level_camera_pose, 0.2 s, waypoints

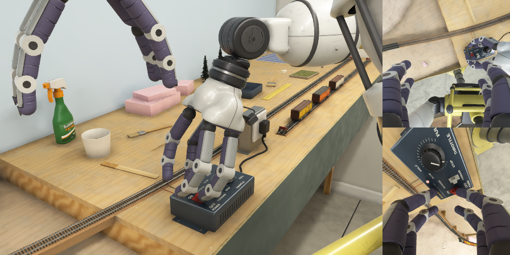R -23 412 688, -38 91 -18, 41 -1 -91, 54, tips 29 -38 235, 29 41 235, -29 38 234, -29 -38 234. L -158 148 568, 0 100 0, 85 0 52, 202, tips 29 117 235, 29 -117 235, -29 -117 235, -29 117 235. Camera 502, -1 38 93, 100 3 0
R494603422462591482541499409054t500500500i500500500m500500500r500500500 L461537392500600500585500552202t500500500i500500500m500500500r500500500

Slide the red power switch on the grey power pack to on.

R494601422462591482541500409050i500497499
